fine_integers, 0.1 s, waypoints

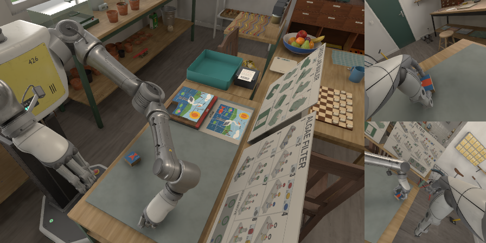R 486 -178 342, 0 0 -100, 100 0 0, 104, tips 9 -10 133, 25 112 135, 7 113 135, -11 113 131. L 625 -85 29, -27 4 -96, 14 99 0, 27, tips 14 -20 125, 17 -80 126, 7 -47 79, -11 -44 70. Base. Camera 874 -339 835, -32 63 -70, 89 46 1
48608,-17825,34244,-22203,-22215,24,10370,876,-996,13308,2490,11224,13492,653,11268,13534,-1138,11308,13135,62496,-8530,2933,-1993,-28613,-282,2699,1443,-2034,12528,1689,-8015,12557,666,-4692,7854,-1071,-4370,6980,0,0,0

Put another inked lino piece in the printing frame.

48647,-17825,34225,-22212,-22219,22,10370,877,-993,13308,2491,11221,13493,655,11266,13535,-1140,11305,13136,62496,-8530,2533,-2107,-28525,-331,3296,1404,-1664,12380,1645,-8420,12548,616,-4690,7980,-1073,-4297,7184,11,-15,-1
